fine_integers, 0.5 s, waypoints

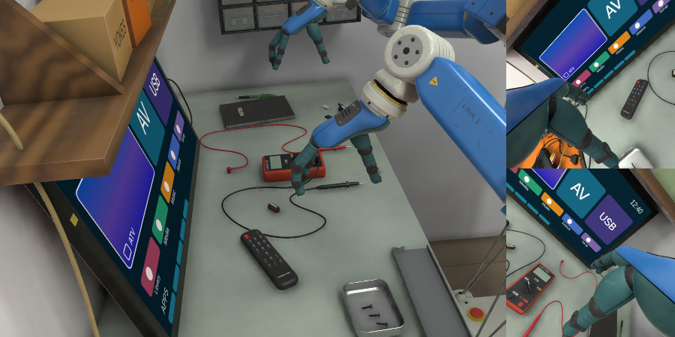R 545 -273 254, 0 -1 -100, 100 0 0, 96, tips 15 -12 123, 21 106 124, 4 106 125. L 542 209 242, 0 -1 -100, -100 0 0, 96, tips 15 12 123, 21 -106 124, 4 -106 125. Base. Camera 657 855 689, 2 -84 -54, -100 3 -9
54456,-27272,25432,22182,22187,-165,9600,1503,-1201,12308,2121,10562,12426,404,10631,12533,54171,20912,24210,22154,-22134,46,9600,1522,1199,12310,2116,-10566,12424,411,-10620,12530,0,0,0

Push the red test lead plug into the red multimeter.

54222,-28265,25232,22226,22222,-25,9600,1500,-1198,12308,2123,10560,12426,403,10630,12534,53937,19919,24610,22212,-22211,-24,9600,1522,1199,12310,2116,-10566,12424,411,-10620,12530,0,0,0
